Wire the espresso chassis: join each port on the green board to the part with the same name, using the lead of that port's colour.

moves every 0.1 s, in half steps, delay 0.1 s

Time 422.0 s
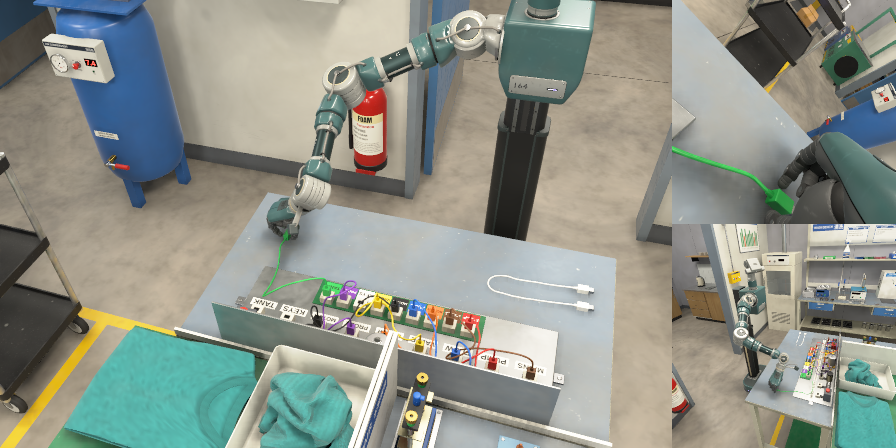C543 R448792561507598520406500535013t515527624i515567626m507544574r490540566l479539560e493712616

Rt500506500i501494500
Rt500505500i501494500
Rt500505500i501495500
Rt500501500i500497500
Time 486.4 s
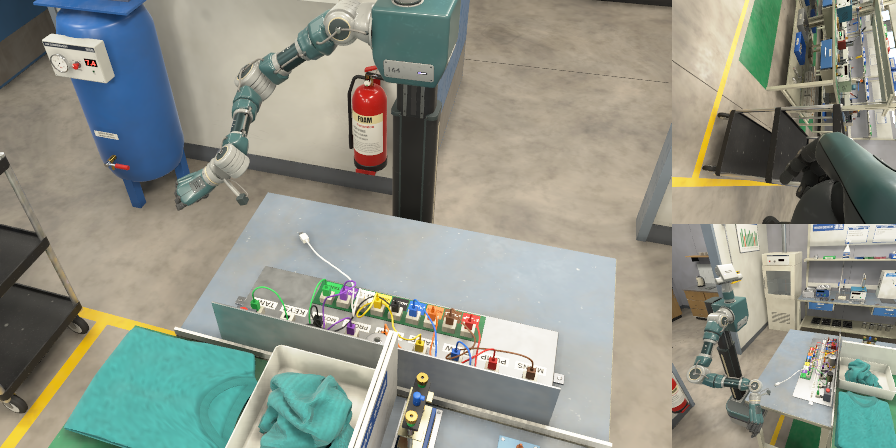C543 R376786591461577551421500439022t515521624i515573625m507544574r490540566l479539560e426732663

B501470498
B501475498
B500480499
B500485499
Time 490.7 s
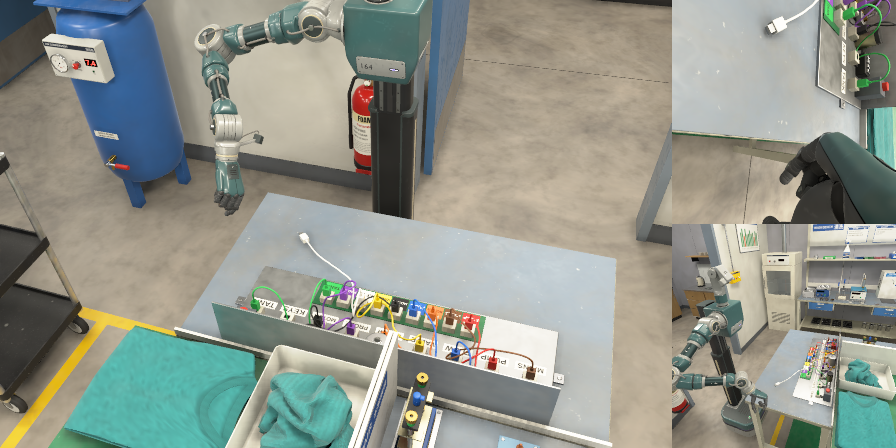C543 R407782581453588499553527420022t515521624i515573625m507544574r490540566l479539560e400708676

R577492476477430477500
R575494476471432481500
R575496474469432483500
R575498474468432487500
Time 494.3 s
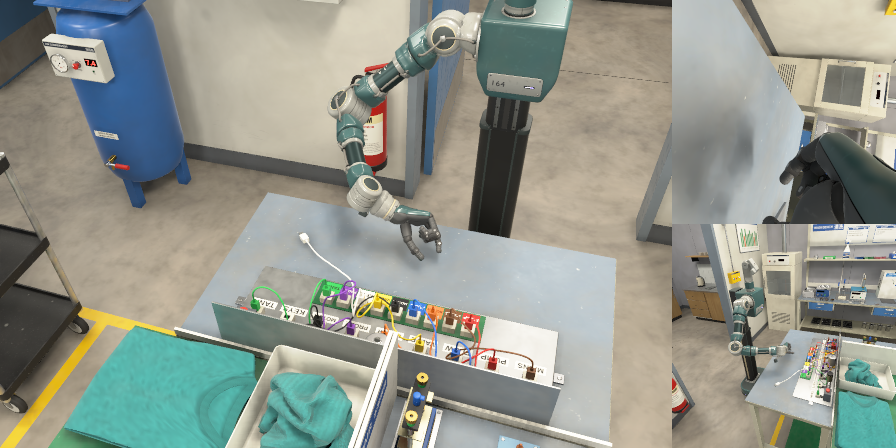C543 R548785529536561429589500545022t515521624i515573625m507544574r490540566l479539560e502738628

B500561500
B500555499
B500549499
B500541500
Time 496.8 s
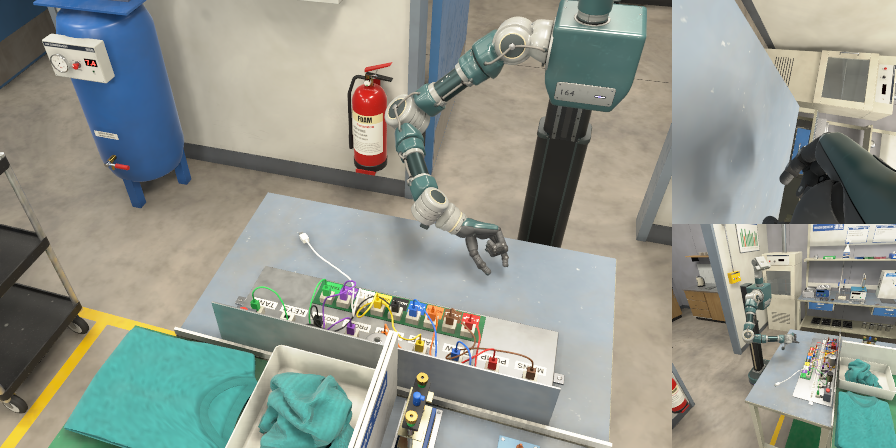C543 R581785517536561429589500545022t515521624i515573625m507544574r490540566l479539560e535738616

hold
hold
hold
hold
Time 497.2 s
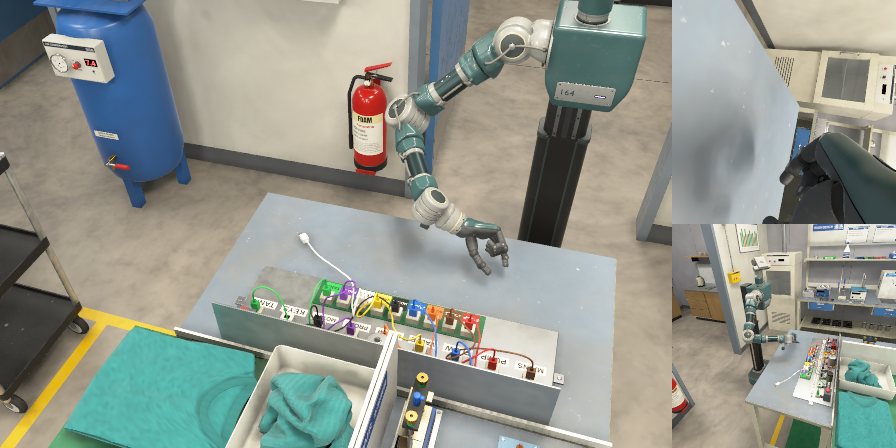C543 R581785517536561429589500545022t515521624i515573625m507544574r490540566l479539560e535738616

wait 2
R487496507507514499500
R469494513517528498500
R443492524527548496500
R426488529534560498500
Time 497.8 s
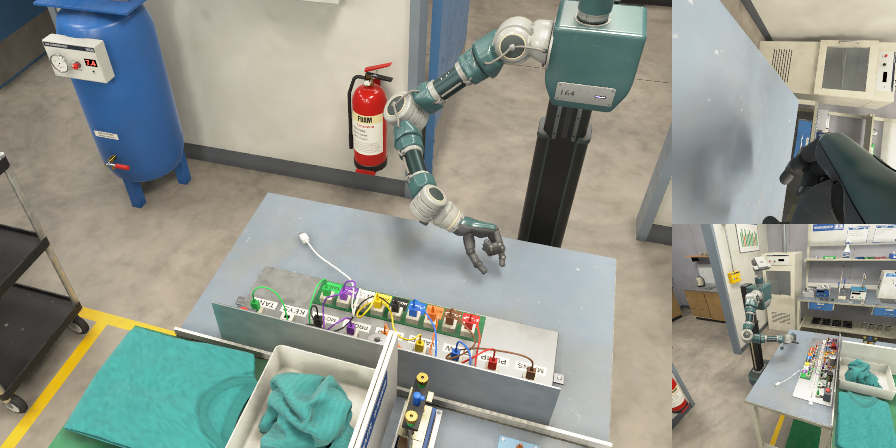C543 R578785518530565430593497536022t515521624i515573625m507544574r490540566l479539560e534736619

R416488530537568501500
R414488529537570504500
R414490529535570508500
R416490528532570511500
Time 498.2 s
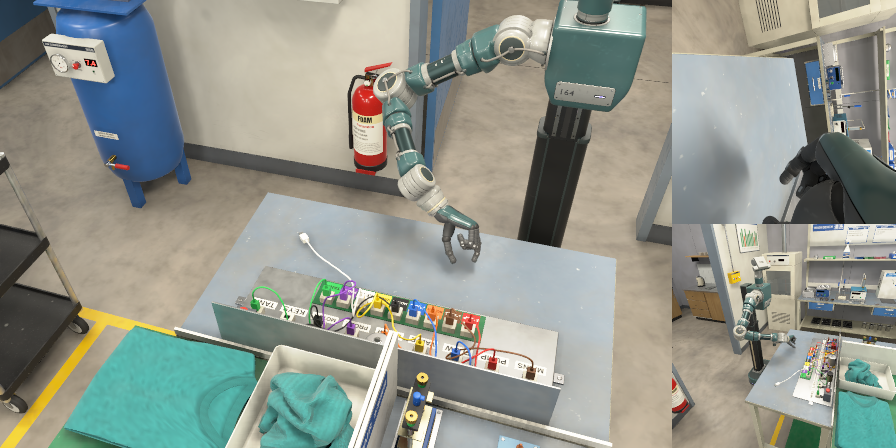C543 R560783524499581442599494490022t515521624i515573625m507544574r490540566l479539560e527723629

R417490526529570513500
R417492526528570515500
R417494526525572518500
R414494526522574523500
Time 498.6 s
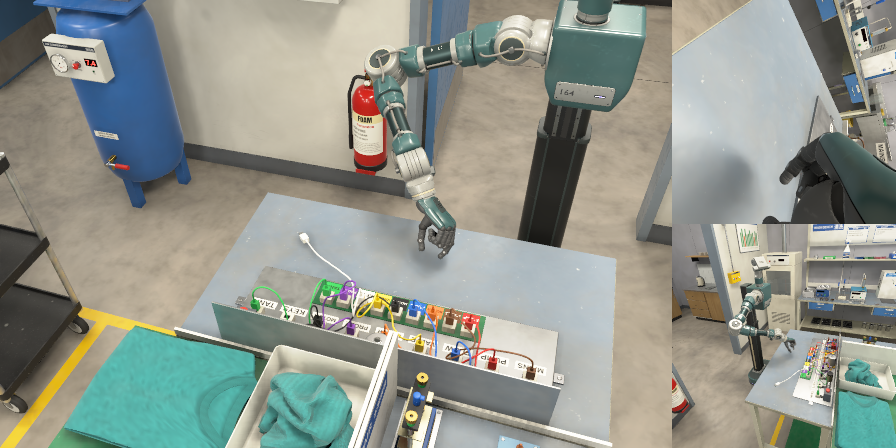C543 R541782531469590468583510445022t515521624i515573625m507544574r490540566l479539560e521709633

R412494526519574526500
R409496526515576527500
R407498527511576529500
R407500527506576530500
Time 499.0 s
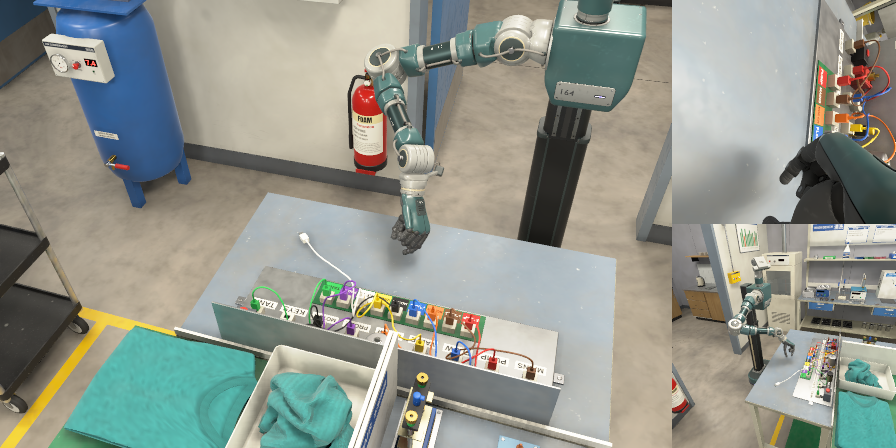C543 R521781537446584503543530415022t515521624i515573625m507544574r490540566l479539560e522710633

R406500529501574530500
R406500529498574530500
R404500530492576530500
R404502530489576529500
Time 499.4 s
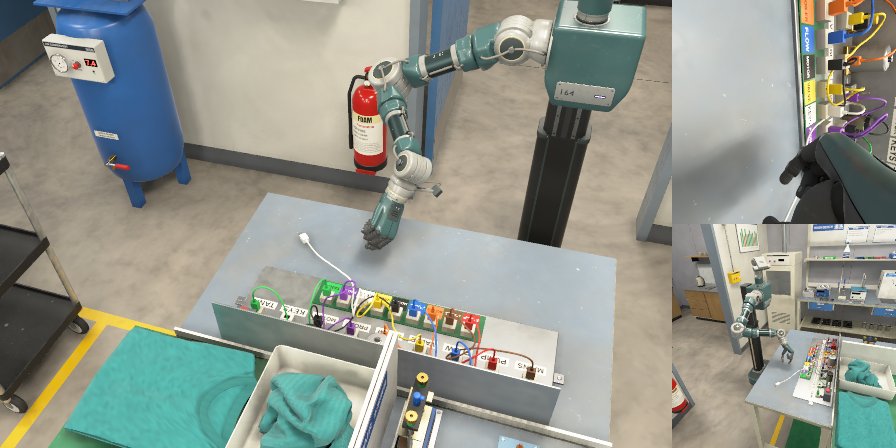C543 R502780544440572534489535407022t515521624i515573625m507544574r490540566l479539560e525719630

R403502532485574528500
R403504532481574524500
R402504533477572519500
R403508534476568518500
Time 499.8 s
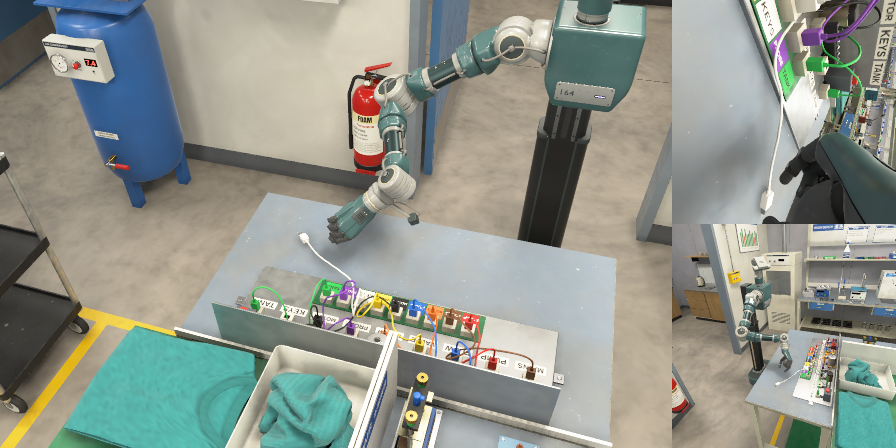C543 R482780551451567556438519424022t515521624i515573625m507544574r490540566l479539560e528728623

R414510532478554515500
R433514525484538510500
R457516519490520504500
R476516512
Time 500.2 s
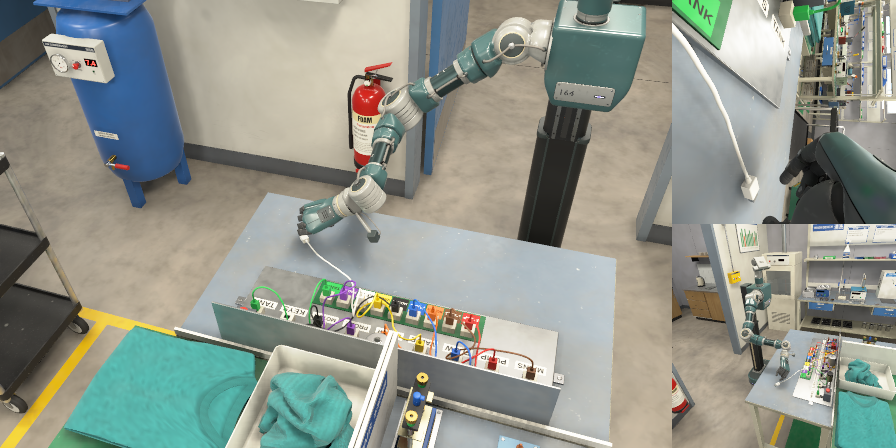C543 R464782557467571562413501451022t515521624i515573625m507544574r490540566l479539560e531733616

R490512507
hold
hold
hold
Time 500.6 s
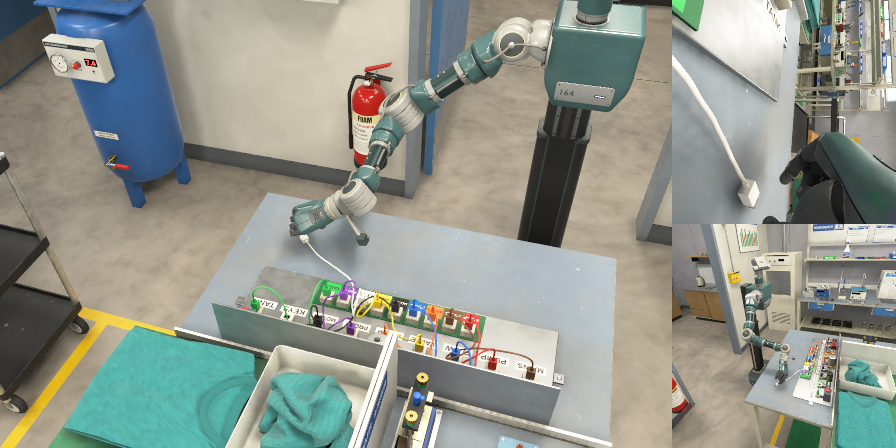C543 R461785558468572562411500454022t515521624i515573625m507544574r490540566l479539560e531733615

R506510494
R509520489503502500500t500501500i500498500
R510528490i500497500
R506528494t500506499i501493499m500500498r500500498l500500498
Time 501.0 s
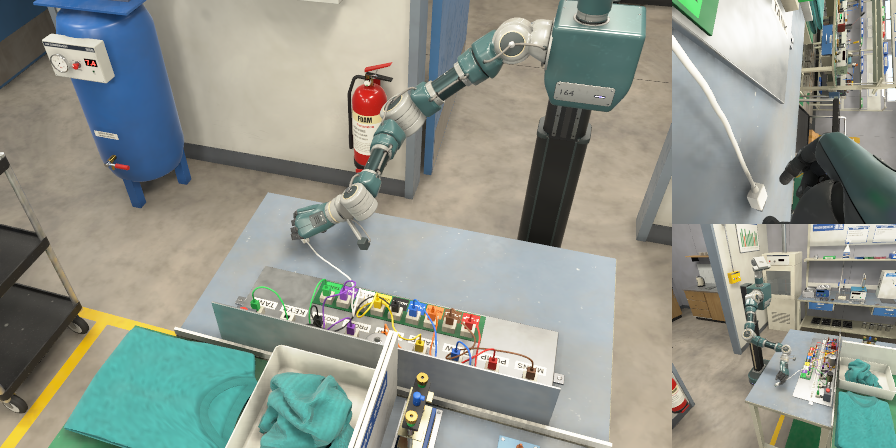C543 R461788557469571563411501455021t515522624i515572625m507544574r490540566l479539560e532735613

R503524500t499500500i500499500m499500500r500501500l500500499
R503516503t500504499i500495499m500500499r500500499
R501508501t500499501i500500501m500500501r500500501l500500501
R501504501t500501500i500499500
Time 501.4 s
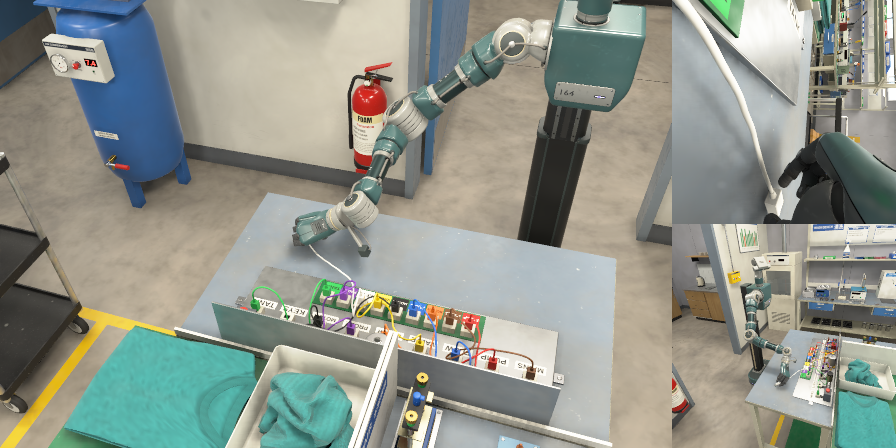C543 R462792556469571563411501455016t515525624i515567625m506543573r490540565l479539559e533737610

R503502500t500506499i500494499m500500499r500500499l500500499
Rt500501500i500501500m500500501r500500501l500500501
hold
Rt500499501i500500501r500500501l500500501
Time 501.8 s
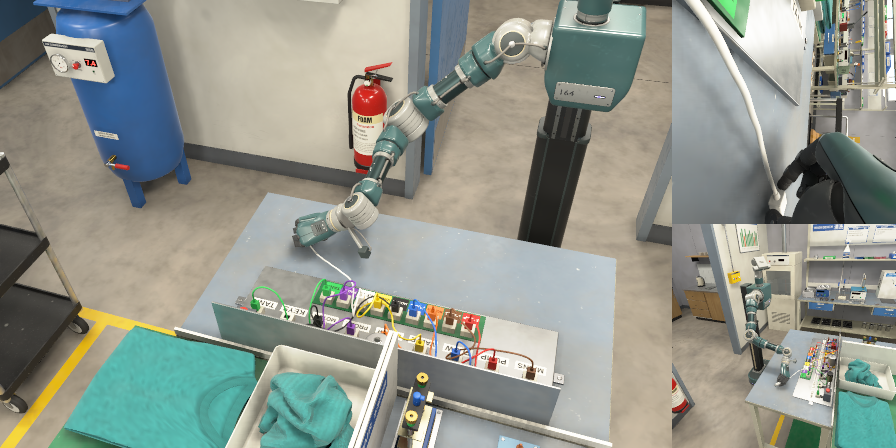C543 R462793556469571563411501455012t515527624i516566625m506543573r490540566l478539559e534737610

Rt500503500i500496500
Rt500504500i500495500
Rt500504500i500494500
Rt500504500i500495500
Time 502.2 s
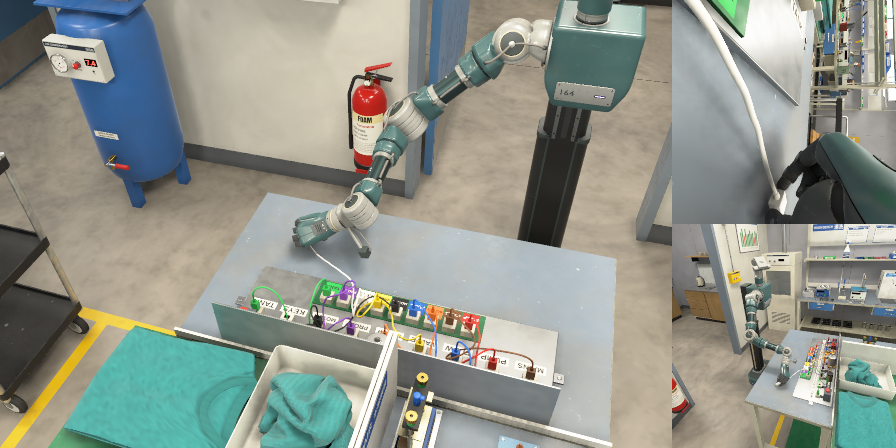C543 R462793556469571563411501455008t515530624i516563626m506543574r490540566l478539560e534737610

Ri500494500
Rt500501500i500497499
Rt500506498i501493497m500500498r500500498l501500498
Rt501511497i502489496m500500497r500500497
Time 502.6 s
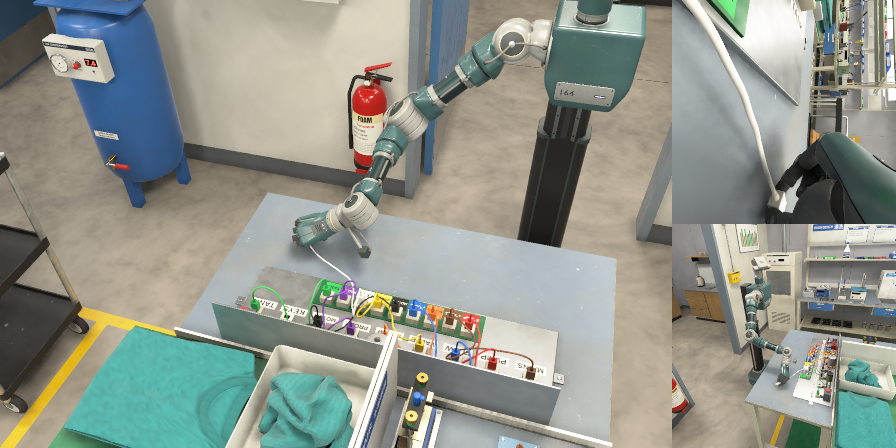C543 R462793556469571563411501455007t515530625i515560626m506543574r490540566l478539560e534737610

Rt501513496i502488496r500500497l501501497
Rt501513496m500500497r500500497
Rm500500497r500500497l501500497
Ri502488496m500500497r500500497l500500498
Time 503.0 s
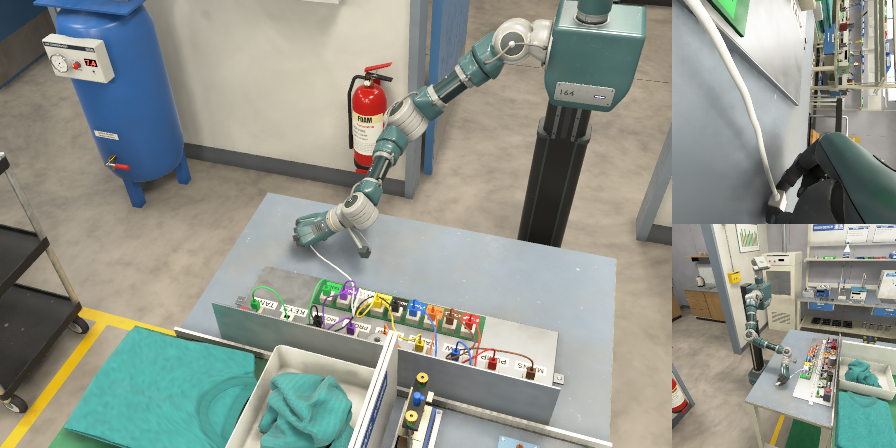C543 R462793556469571563411501455005t515531624i516559625m507544571r490540563l479540557e534737610

Rm500500497r500500497l500500498
Rm500500497r500500497l500500498
R503494500
R504474496t501513496i502487495m500500497r500501497l500501498
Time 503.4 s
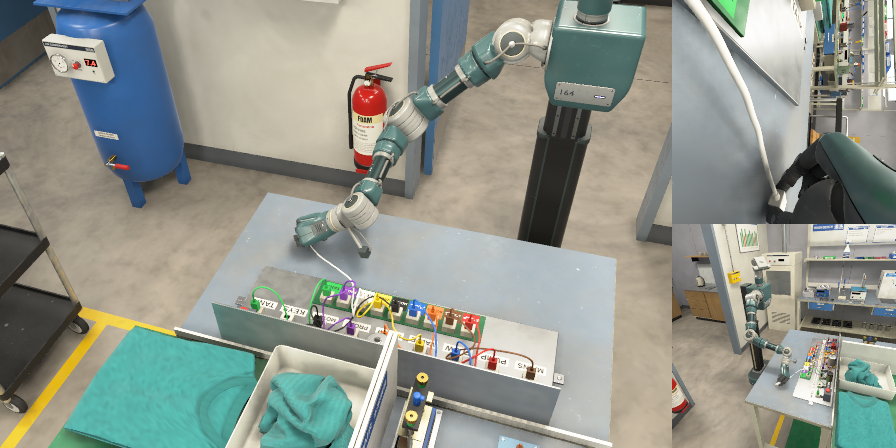C543 R462793556469571563411501455005t515531624i516559625m507544567r490540559l479540554e534737610

R509448489497500500500m500500497l500501498
R515414475494502500500e482476498
R522388460492502497500m500501498r499501499l500501499
R527376447486504494500
